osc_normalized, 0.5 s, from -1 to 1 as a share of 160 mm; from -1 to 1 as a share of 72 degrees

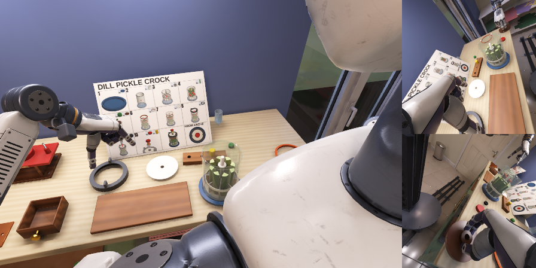R 269 -347 26, -1 0 -100, 21 98 0, 24, tips 14 24 124, 23 64 125, 5 62 125, -10 43 56, -22 42 51. L 488 264 217, 1 0 -100, -38 92 0, 71, tips 16 12 123, 15 -105 124, 6 -44 74, -10 -40 66, -21 -39 60. Base. Camera 2 203 621, 72 -29 -63, -39 -92 -2

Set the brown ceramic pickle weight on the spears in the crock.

[-0.005, 0.000, 0.075, 0.000, 0.000, 0.000, 0.81, -0.006, 0.001, -0.001, 0.000, 0.000, 0.000, 0.000, 0.000, 0.000, 0.000, 0.000, 0.000, 0.000, 0.000, 0.000, 0.000, 0.000, 0.000, 0.000, 0.000, 0.000, -0.49, 0.000, 0.000, 0.000, 0.000, 0.000, 0.000, 0.000, 0.000, 0.000, 0.000, 0.000, 0.000, 0.000, 0.000, 0.000, 0.000, 0.000, 0.000]
